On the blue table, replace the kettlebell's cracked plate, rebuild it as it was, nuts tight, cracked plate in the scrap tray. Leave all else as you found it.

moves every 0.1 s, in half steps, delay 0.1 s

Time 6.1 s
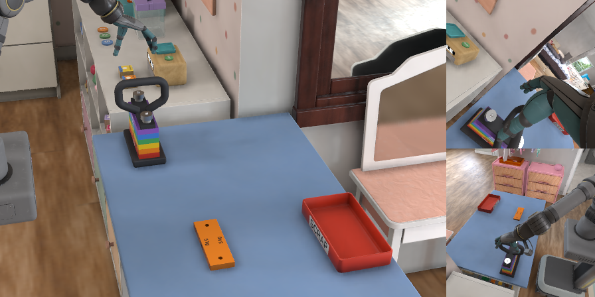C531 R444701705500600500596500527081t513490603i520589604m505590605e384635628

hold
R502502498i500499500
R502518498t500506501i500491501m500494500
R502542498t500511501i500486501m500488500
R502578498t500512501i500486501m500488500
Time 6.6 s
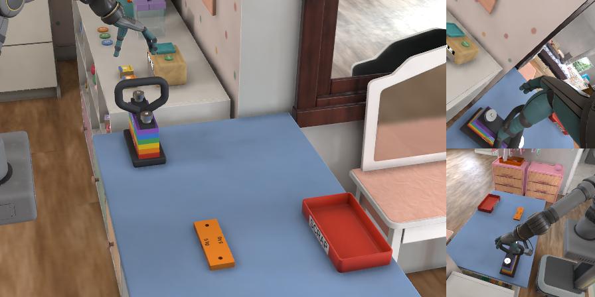C531 R444702705500600500596500527080t513493604i520583605m505586605e384635628

R504604498t500512500i500488500m500488500
R504606496t500511500i500496500m500489500
R504592496t500505500i500497500m500495500
R502562496t500501500i500500499
Rt500512499i500493499m500495499
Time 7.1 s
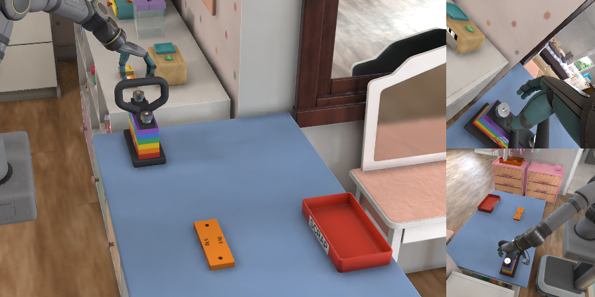C531 R445721705500600500596500527050t513508605i520570606m505571605e386639633

R502512498t500501500i500498500m500498500
Rt500511499i500494500m500494499
Rt500497500i500502500m500501500
Ri500502500m500501500
hold
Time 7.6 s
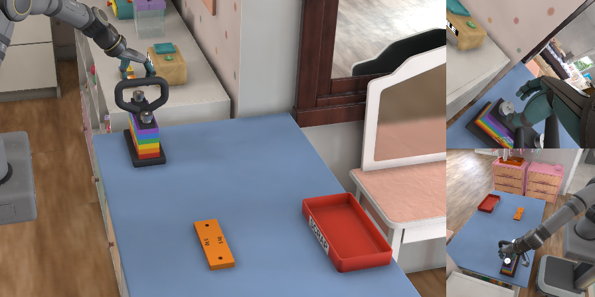C531 R445724705500600500596500527040t513514604i520566605m505567605e386640635

hold
R502510498t500501500i500499500
R502522498t501511499i500495500m500495500
R502534498t500502500i500498500m500498500
R502538498t500507500i500496500m500497500
R500530498t499498500i500499500
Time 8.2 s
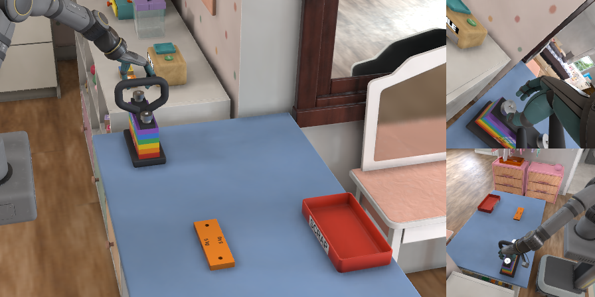C531 R445727705500600500596500527036t513517604i520565605m505566605e386641636

R500518498
Rt500497500
hold
R502500498
Rt500505500i500495500m500496500
hold
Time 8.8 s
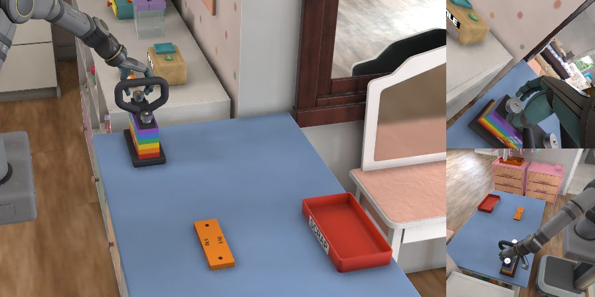C531 R445731705500600500596500527037t513515604i520564605m505565605e386643637

Rm500496500
Rt500504500i500501500m500496500
Ri500501500m500496500
Rt500503500m500501500
Rt500504499i500497499m500498499
Rt501516495i499490498m500491497
Rt503526490i498485496m500485495
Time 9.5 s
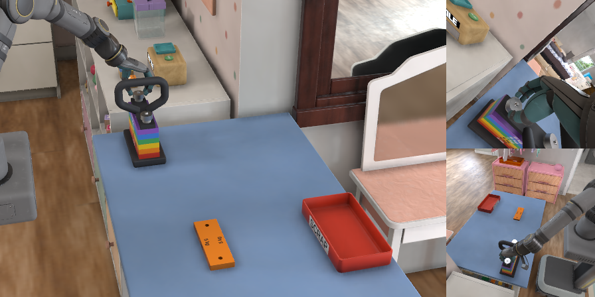C531 R445731705500600500596500527027t513522604i520561605m505560605e386643637

Rt502524491i498487497
R500500500500484500500t502524491i499487497
R500502498500456502500t502519493i499489497m499488496
R500504498498430502500t502520492
R498506498498414502500t503521491i499490497m499488495
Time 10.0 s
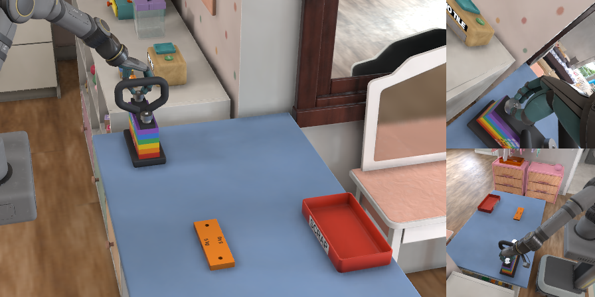C531 R445730705500600500592500538017t512527603i520555604m505558605e387642636

R498508498498408500500t503522491m500487495
R498508498500406500500t503523490
R498508498500406502500i499489497
R498508498500406502500t504524489i498489497m499486494
R498506498500422502500t505525488m499485494
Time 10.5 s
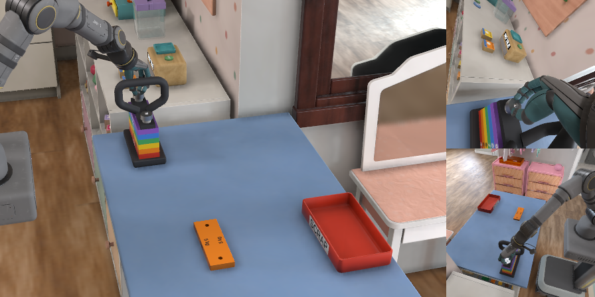C531 R445730705500600499552501586017t510527603i520555604m506558605e402641623

R500506498502450502500t506526488i498488497
Rt506527487i498488496
Rt506528486i498487496m500484493
Rt506529485
R498506498498498500500
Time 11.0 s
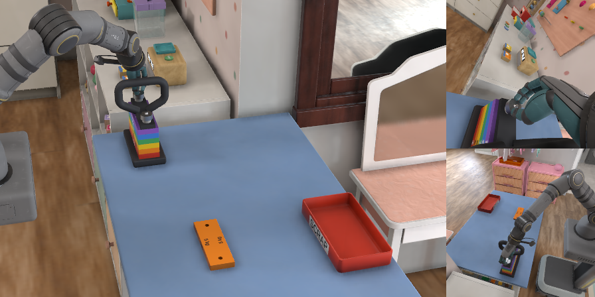C531 R445730705500600500526500597017t510527603i519554604m505557605e415649613

hold
hold
Ri498487495m499484493
Rt505520491i499493497m499490495
R498506498500502502500t503500499i500505500m500502499
R498506498498508502500t502485501i500513501m500510500
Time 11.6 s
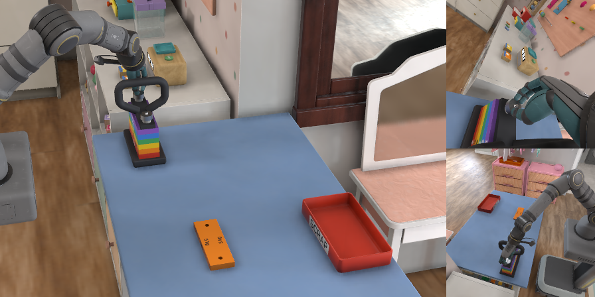C531 R445730705500600500525500597017t510527603i519555604m505558605e416649613

R498508498498538500500t502482502i501515502m500512501
R498510498496572500500t502479502i501513501m500510501
R498508496498600500500t503478502i500504500m500504501
R500506494500612500500t503475501e365464600
R506492500504616496500t502487500m500499500
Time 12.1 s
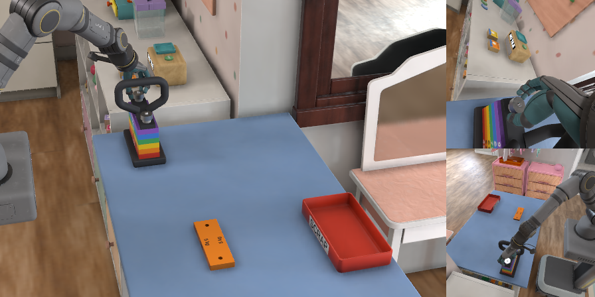C531 R444732705498600497559503580047t513510604i520570605m505569605e404642623

R506486500504618496500t500501500i500499500
R512488503504596494500t499507501
R522494504502560496500
R534498493t499504500
R543500481
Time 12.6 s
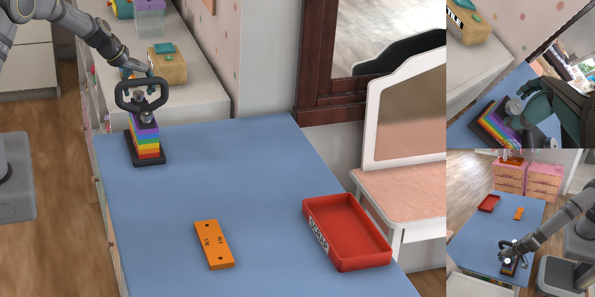C531 R446731705499600500596501528048t513509605i520569605m505568605e387643637

R549500480
R552500492
R547500512t500503500
R535500533t502505500
R511498545t504505500
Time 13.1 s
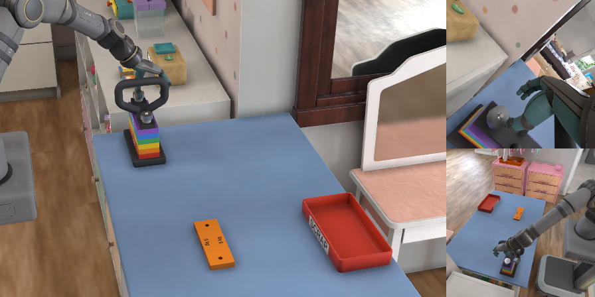C531 R456731704499600500596501527049t509508604i520569605m505568605e391645638

R486500549t506504500
R463500535t507500501
R449500512t506496501
R453500484t503494501
R465500463t500492501
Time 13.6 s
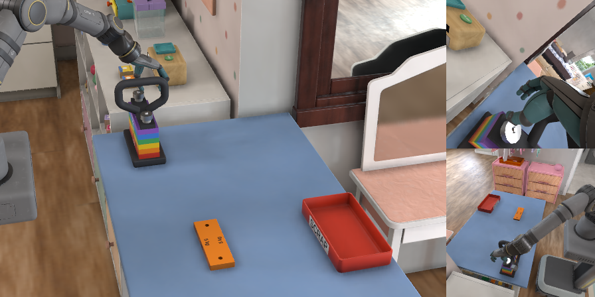C531 R452731711500600500596500527040t517516604i520569605m505568605e392649641

R490500453t497492500
R514500451t495494500
R535500465t494498500
R549500484t494502500
R547498512t496504500
